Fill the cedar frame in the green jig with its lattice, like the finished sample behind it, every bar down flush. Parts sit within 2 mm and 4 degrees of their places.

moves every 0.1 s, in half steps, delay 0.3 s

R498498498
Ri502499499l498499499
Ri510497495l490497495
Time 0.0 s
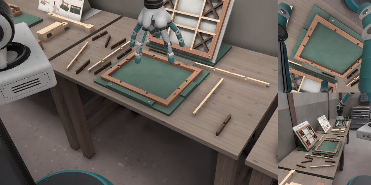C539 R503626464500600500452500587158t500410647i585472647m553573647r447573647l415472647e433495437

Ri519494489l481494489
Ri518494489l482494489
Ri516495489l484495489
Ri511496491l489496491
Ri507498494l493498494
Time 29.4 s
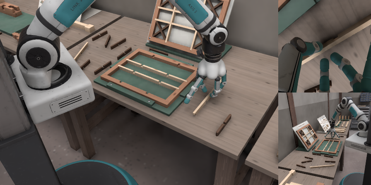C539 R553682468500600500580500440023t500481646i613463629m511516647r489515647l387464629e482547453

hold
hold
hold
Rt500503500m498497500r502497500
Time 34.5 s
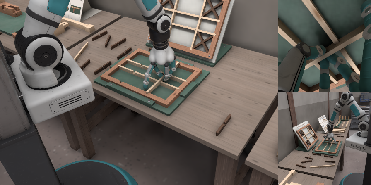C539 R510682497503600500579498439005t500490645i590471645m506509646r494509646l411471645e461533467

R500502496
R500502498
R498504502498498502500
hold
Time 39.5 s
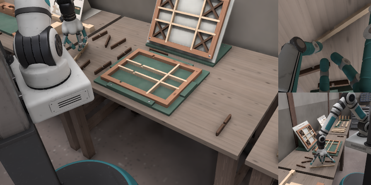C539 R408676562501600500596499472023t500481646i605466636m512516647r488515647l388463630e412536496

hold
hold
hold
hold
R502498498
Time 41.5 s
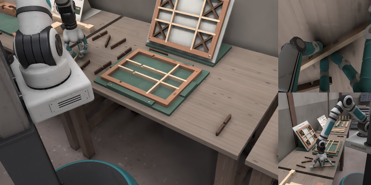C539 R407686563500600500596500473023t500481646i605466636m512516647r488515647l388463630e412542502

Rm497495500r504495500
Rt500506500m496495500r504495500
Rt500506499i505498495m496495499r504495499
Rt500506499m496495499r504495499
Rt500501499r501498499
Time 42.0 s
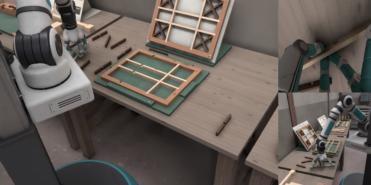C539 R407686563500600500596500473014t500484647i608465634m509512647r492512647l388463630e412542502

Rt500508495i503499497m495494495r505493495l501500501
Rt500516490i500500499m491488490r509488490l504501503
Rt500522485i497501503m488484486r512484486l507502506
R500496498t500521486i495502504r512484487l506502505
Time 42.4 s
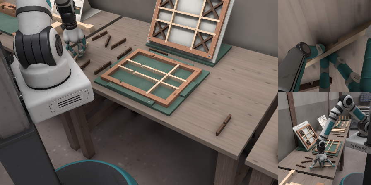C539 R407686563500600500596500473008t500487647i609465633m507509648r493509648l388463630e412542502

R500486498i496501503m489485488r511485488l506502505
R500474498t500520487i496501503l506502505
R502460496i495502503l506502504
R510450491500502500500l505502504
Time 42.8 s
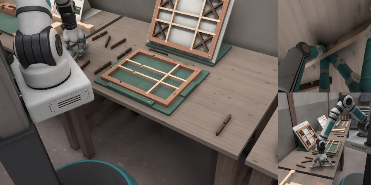C539 R407686563500600500596500473005t500489646i604466637m506508646r494508646l394465635e412542502

R535450478500506500500
R560456464500508500500i495501503l503501502
R579470453500508500500i494502503l500501500
R589484449500510500500
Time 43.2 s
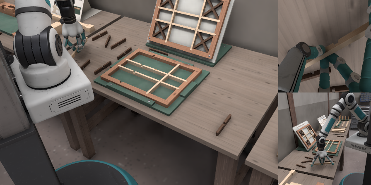C539 R409677562500600501596500472005t500489646i598468641m506508646r494508646l400467640e412537497

R593496444500514500500i496501502l501500500
R591498445500516500500i496501502l502500501
R591498445500518498500l503500502
R593498446502518498500l504501502
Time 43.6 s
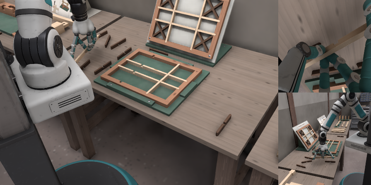C539 R426672552500600501594501465005t500489646i592470644m506508646r494508646l401469641e419531488

R593498446502518498500l502501501
R591498445500518498500
R591498445500516498500t500519487l501501501
R591498445500514498500
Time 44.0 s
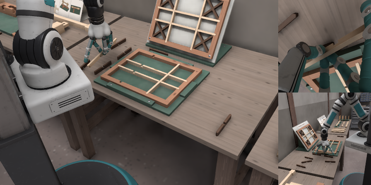C539 R446672541500600502588501453005t500489646i589471645m506508646r494508646l406469643e428528482

R591500447500512498500
R589502447500510496500m488485487l500500499
R581504451500508498500
R568506460500506498500
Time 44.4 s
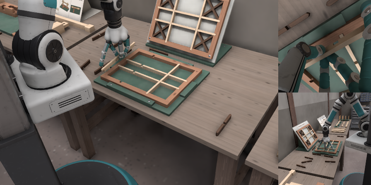C539 R465672529500600502582501443005t500489646i589471645m506508646r494508646l406470644e436526477

R547510473l503501501
R525512484
R510506491
R502500496
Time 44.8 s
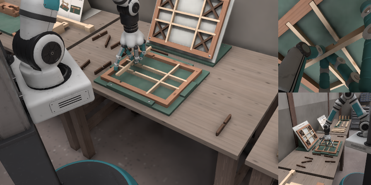C539 R482674520501600503579501439005t500489646i589471645m506508646r494508646l407470643e444527473

hold
hold
hold
R500506500
R500514500502500502500
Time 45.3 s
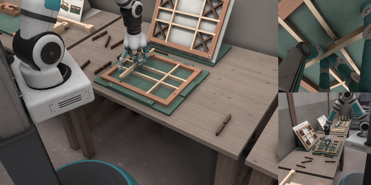C539 R484675519502600502579500439005t500489646i589471645m506508646r494508646l410471644e446528474

R500518500
R500518498
R500514498502500498500
R500510498
R498506498
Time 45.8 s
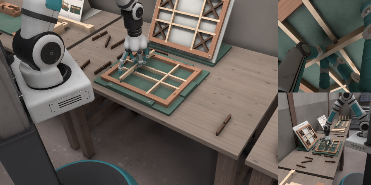C539 R484678519501600503579501439005t500489646i589471645m506508646r494508646l410471644e448530475

hold
R498500498500502500500
R496502498t500518488m489485488r511484488l501500501
R496504496500500502500
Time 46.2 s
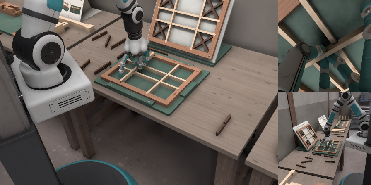C539 R484681519502600503579501439005t500489646i589471645m506508646r494508646l410471644e449531477

R496506496498498502500
R498506496496498502500
R500504498496498502500
R500504498498500502500
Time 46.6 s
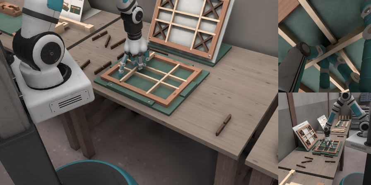C539 R483681519501600503579501438005t500489646i589471645m506508646r494508646l410471645e449531477

R500504496498502502500
R502502496500504502500
hold
R500502498500500500500
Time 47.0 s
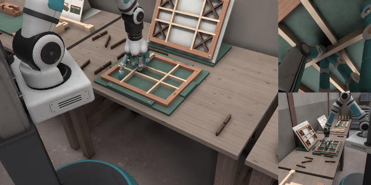C539 R483682519500600501579501439005t500489646i589471645m506508646r494508646l411471645e450532478

R498504500498498500500
R498502502
hold
hold
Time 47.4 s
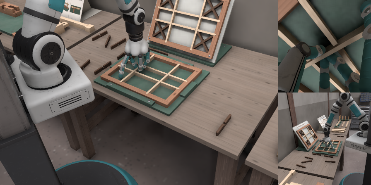C539 R484683519499600501579501438005t500489646i589471645m506508646r494508646l411471645e451533479

Rt500509495m494492494r506491494
Rt500500499m500499500r500499500
Rt500499500m500501500r500501500
hold
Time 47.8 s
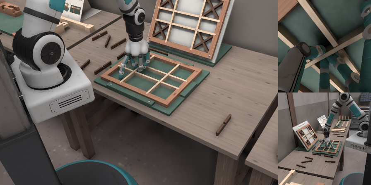C539 R484684519499600500579501438005t500489646i589471645m506508646r494508647l411471645e451533479

Rt500499500m500500499r500500499
Rr499500499
Rt500497500m502501499r498501499
Ri509497495m502502499r498503499l491497495
Ri513496492m502502500l487496492
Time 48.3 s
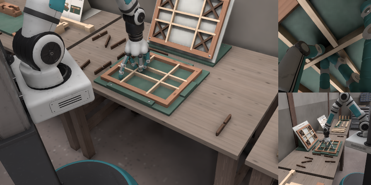C539 R483684519499600500579501439010t500487646i589471645m507511647r493511647l411471645e451533479

Ri512496493l488496493
hold
hold
R500486498t500497500i505499496m503503500r498502500l496498497
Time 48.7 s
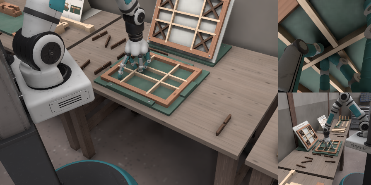C539 R483684519499600500579501439015t500484646i596469642m509512646r491513646l404469642e451533479

R498474498i507498494l493498495
R490460499t500497501i508497494l493498494
R478452501i506498495r499501501
R448458509500502500500i504499497l496499496
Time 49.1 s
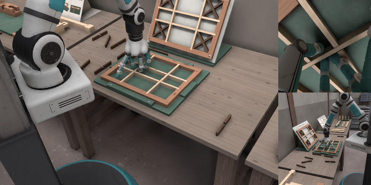C539 R483683519499600500579501439017t500484646i603466637m510513646r490514646l396466637e450533479

R419470515
R399484518500502500500
R395492518500504500500
R393500518500504500500
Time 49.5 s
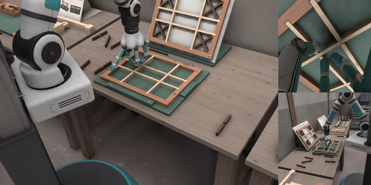C539 R478674520499600500579501438023t500481647i612464630m512516646r489516647l391465633e444528474

R397502518502504500500
R407508517
R421514515
R446518507
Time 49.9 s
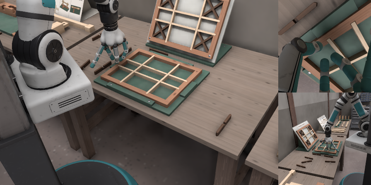C539 R456672525500600500577500436023t500481647i613464630m512516646r489516647l391465633e433524474

R472518504i500500499
R490510501
Ri501499499
R500498498500500500500i502499498
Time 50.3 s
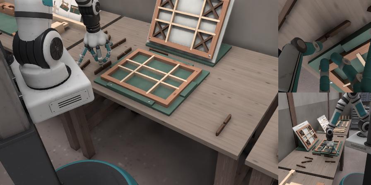C539 R440675528500600500576500436023t500481647i613464630m512516646r489516647l391465633e426525478

Ri504499496
Ri502500498
R500502498
R502514498500502500500
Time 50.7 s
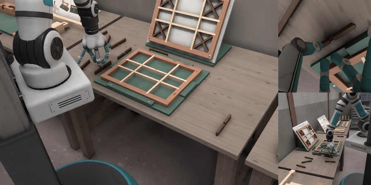C539 R438677528500600500576500435023t500481647i612464630m512516646r489516647l391465633e426526479

R502528498
R500534498
R500532498
R500522498
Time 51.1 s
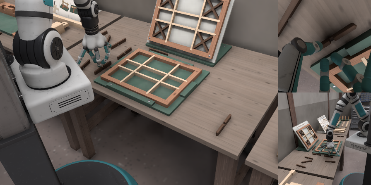C539 R438678528500600500576500435023t500481647i613464629m512516646r489516647l391465633e426526480

R500514498
R500506498
hold
hold
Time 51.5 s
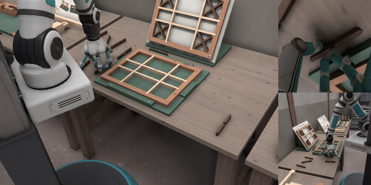C539 R438685528500600500576500435023t500481647i613464629m512516646r489516647l391465633e428530486

Rt500503500m499500501r501498500l496498496
Rt500506500m497497501r503495500
Rm497496500
Rt500506499m497495499r504495499
Rt500506499m497495499r504495499
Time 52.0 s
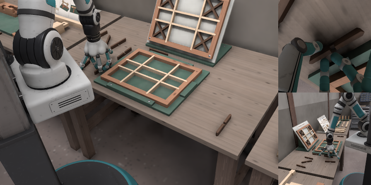C539 R438686528500600500576500435022t500482647i613464629m511516647r489515647l391465632e428530487

Rt500505500m497496500r504496500
Rt500501500m500499500r501499500
Rt500508495i497500503m496494496r504493495l499500499
Rt500516489i494501505m492488491r508487490l502501502
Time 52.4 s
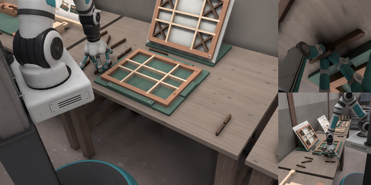C539 R438686528500600500576500435010t500488647i613464629m508511647r492511647l389464631e428530487

Rt500521485m489485488r511484487l505502504
R500496498i494502505l506502505
R500486498i494502505m490485489r510484488l506502505
R500474498i494502505l506502505
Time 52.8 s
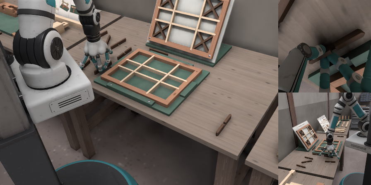C539 R438686528500600500576500435006t500490646i609464632m507510646r494509646l391465633e428530487

R502458496500506500500i494502504
R507446490500516500500i494502504
R525448475498534502500i494502504
R544460459498552504500i494502504
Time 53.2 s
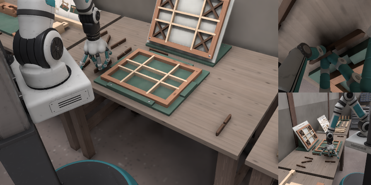C539 R438683528500600500576500435006t500490646i603466637m507510646r494509646l397467638e428529485

R553478451498562504500
R553492449496564504500
R553500451496560502500
R551504451498550502500
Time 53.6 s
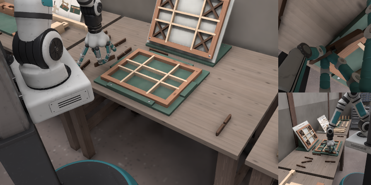C539 R443673524498600500558501419006t500490646i596468642m507510646r494509646l400468640e428523474

R538508462500532500500
R523510477500516500500r509483488
R509508489
hold
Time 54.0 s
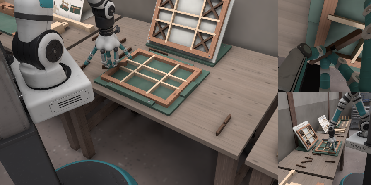C539 R455673513495600499519500402006t500490646i594469644m507510646r494509646l400468640e433522469

hold
hold
R500504498498498500500
R500512500496496502500
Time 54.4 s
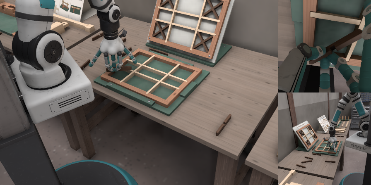C539 R458675510495600500511500401006t500490646i594469644m507510646r494509646l400468640e435523469

R500514502496496504500
R500514500
R504508498
R506504498
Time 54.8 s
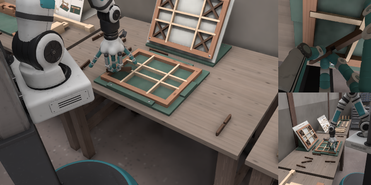C539 R458676510494600498513499401006t500490646i594469644m507510646r494509646l400468640e436524471

R504502498502500496500
R498502498502498494500
R496502498502500494500
R498504500502502496500
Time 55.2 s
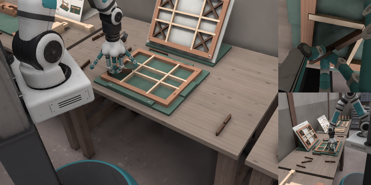C539 R459678511493600497514498401006t500490646i594469644m507510646r494509646l400468640e438525473

R500508498502502496500
R498510498500500496500m491485489r508482488
R496514498500498496500
R496516498
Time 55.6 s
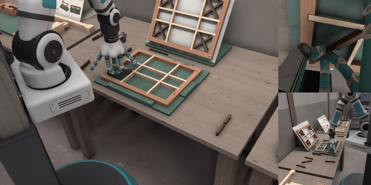C539 R458679511497600498514499401006t500490646i594469644m507510646r494509646l400468640e437525473

hold
R500504498
hold
hold
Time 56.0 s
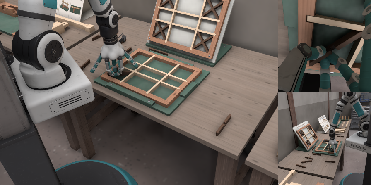C539 R458682511499600498514498401006t500491645i594469644m506510646r494510646l400468640e438526476

Rt500514491m494488492r507486491
Rt500505497m498496497r502495497
Rt500499500m500501500r499500500
Rr499501500
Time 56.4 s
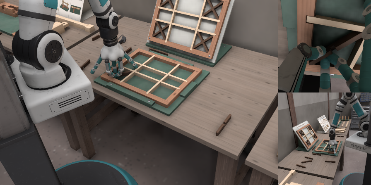C539 R458683511499600498514498401006t500491645i594469644m506510646r494510646l400468640e438527476

Rm500501500
Rt500500499r500500499
Rt500498499m502502499r499502499
Rt500497499m501501499r498502499
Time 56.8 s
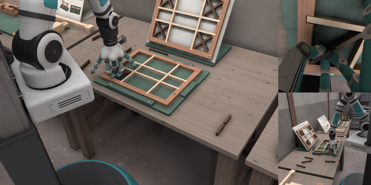C539 R458683511499600498514498401010t500488646i594469644m507512646r493511647l400468640e438527476

Rr498502500
Rt500499500
Rr498502501
hold
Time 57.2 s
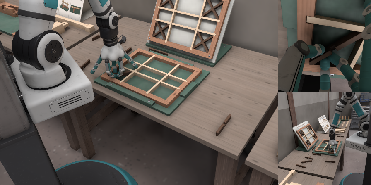C539 R458683511499600498514498401013t500487645i594469644m508513645r492512646l400468640e438527476

Rr498502501
Rr498502501
hold
Rr498502502
hold
Rr498503502
R498500496
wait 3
R500488496t500496501i508498495m502502501r495506502l495498496
R496474498i513496491r494507502l491497493
R486458509502492500500t500496501i514496490m502502501r495505501l490497492
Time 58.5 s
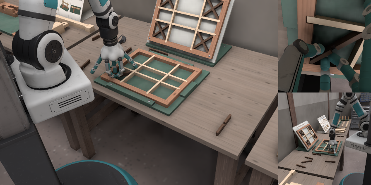C539 R458683511499600498514498401014t500486645i594469644m508513645r492513646l400468640e438527476

R469454524502482500500i511496491m502502501r499500500
R444464543500464500500i507498494r501498499l495498495
R425478558500448500500i504499496r502497499
R422488563502438500500l497499497
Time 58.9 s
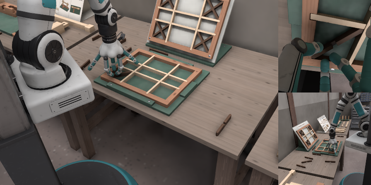C539 R457678511499600498516499401023t500482646i605466636m510515646r487518648l393465634e435524472

R423494561502432500500i502499498
R422500563502430502500
R418504565502434502500
R423508561502446502500l497499497
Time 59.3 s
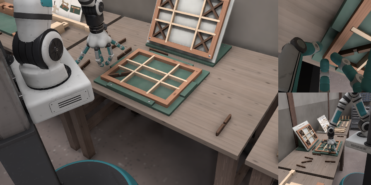C539 R443672523501600499549499413023t500481646i611464630m511516647r488516647l390464632e427523473

R433514552502462502500
R454518537502478502500
R475518519500490502500
R492510506
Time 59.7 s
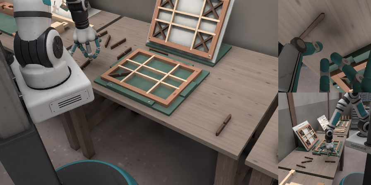C539 R425674538501600500585499447023t500481646i613463629m511516647r489516647l389464631e419527482

hold
R500500498502500500500
hold
hold
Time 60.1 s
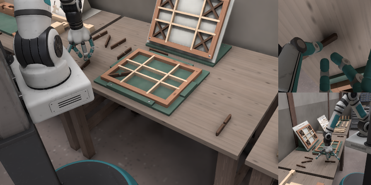C539 R420677542500600499588499453023t500481646i613463629m511516647r489516647l388464630e418529486

R502514498
R502528498
R500534498
R500530498
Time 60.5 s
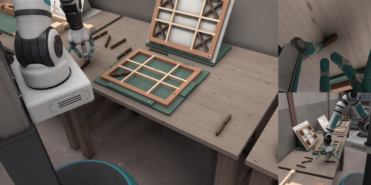C539 R420677542501600500588500453023t500481646i613463629m511516647r489516647l388464630e418529486

R500522498
R500514498
R500506500
hold
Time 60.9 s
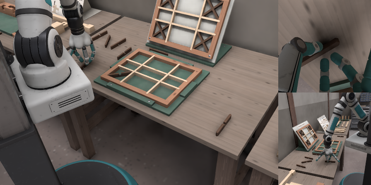C539 R420684542500600500588500453023t500481646i613463629m511516647r489516647l388464630e418532491

hold
hold
Rt500503500m498497500r502497500l499500499
Rt500505500m497496500r503496500
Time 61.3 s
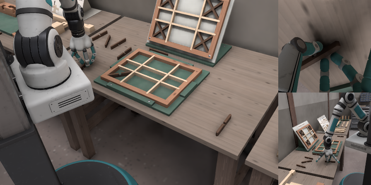C539 R420686542500600500588500453023t500481646i613463629m511516647r489516647l388464630e418534493

Rm497495500r503496500
Rt500505500m497495500r503495500
Rt500505500m497495500r503495500
Rt500505500m496495499r503495499
Rt500501500m498498499r501498499
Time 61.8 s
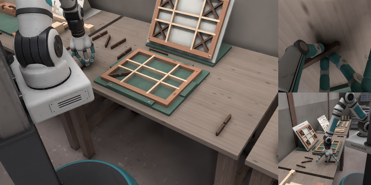C539 R420686542500600500588500453014t500485646i613463629m509512647r491512647l389464631e418534493

Rt500508494i497501503m495493494r505493494l499500499
Rt500516489i494502505m491487490r510487490l502500502
Rt500521485i494502505m489484487r512484487l505501504
R500492498i494502505m489485488r511485488l507502505
